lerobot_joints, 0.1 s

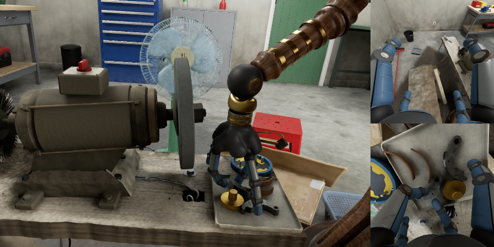R joints -35 -26 31 81 15 -60 1, 287 -382 30, -1 -1 -100, 100 -3 -1, 19, tips 0 -23 178, 118 0 176, -5 16 175, -119 0 175. L joints 80 31 -74 134 57 -75 129, 641 195 726, 66 -56 -50, -13 -74 66, 195, tips 0 110 179, 110 0 179, 0 -110 179, -110 0 179. Torso joints 416. Base. Camera 697 120 460, -43 -82 -38, -90 44 6
{"right_j1.pos": -35.2, "right_j2.pos": -26.2, "right_j3.pos": 31.5, "right_j4.pos": 81.3, "right_j5.pos": 14.5, "right_j6.pos": -60.2, "right_j7.pos": 0.6, "right_grip.pos": 10, "right_thumb_x.pos": 0.0, "right_thumb_y.pos": -22.8, "right_thumb_z.pos": 178.0, "right_index_x.pos": 118.1, "right_index_y.pos": 0.1, "right_index_z.pos": 176.0, "right_middle_x.pos": -4.8, "right_middle_y.pos": 15.7, "right_middle_z.pos": 175.3, "right_ring_x.pos": -118.6, "right_ring_y.pos": -0.2, "right_ring_z.pos": 175.5, "left_j1.pos": 80.0, "left_j2.pos": 30.9, "left_j3.pos": -74.1, "left_j4.pos": 133.9, "left_j5.pos": 57.3, "left_j6.pos": -75.2, "left_j7.pos": 128.7, "left_grip.pos": 100, "left_thumb_x.pos": 0.0, "left_thumb_y.pos": 109.7, "left_thumb_z.pos": 178.9, "left_index_x.pos": 109.8, "left_index_y.pos": 0.0, "left_index_z.pos": 178.8, "left_middle_x.pos": 0.0, "left_middle_y.pos": -109.8, "left_middle_z.pos": 178.8, "left_ring_x.pos": -109.8, "left_ring_y.pos": 0.0, "left_ring_z.pos": 178.8, "t1.pos": 415.6, "forward.pos": 0.0, "left.pos": 0.0, "turn_left.pos": 0.0}

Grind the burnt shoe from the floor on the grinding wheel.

{"right_j1.pos": -35.0, "right_j2.pos": -26.5, "right_j3.pos": 31.3, "right_j4.pos": 81.3, "right_j5.pos": 15.0, "right_j6.pos": -59.4, "right_j7.pos": 0.4, "right_grip.pos": 18, "right_thumb_x.pos": 0.0, "right_thumb_y.pos": -29.5, "right_thumb_z.pos": 178.2, "right_index_x.pos": 138.1, "right_index_y.pos": 0.1, "right_index_z.pos": 164.0, "right_middle_x.pos": -0.8, "right_middle_y.pos": 24.7, "right_middle_z.pos": 178.3, "right_ring_x.pos": -135.6, "right_ring_y.pos": -0.2, "right_ring_z.pos": 165.5, "left_j1.pos": 80.0, "left_j2.pos": 30.9, "left_j3.pos": -74.1, "left_j4.pos": 133.9, "left_j5.pos": 57.3, "left_j6.pos": -75.2, "left_j7.pos": 128.7, "left_grip.pos": 100, "left_thumb_x.pos": 0.0, "left_thumb_y.pos": 109.7, "left_thumb_z.pos": 178.9, "left_index_x.pos": 109.8, "left_index_y.pos": 0.0, "left_index_z.pos": 178.8, "left_middle_x.pos": 0.0, "left_middle_y.pos": -109.8, "left_middle_z.pos": 178.8, "left_ring_x.pos": -109.8, "left_ring_y.pos": 0.0, "left_ring_z.pos": 178.8, "t1.pos": 415.6, "forward.pos": -0.1, "left.pos": 0.1, "turn_left.pos": 0.0}
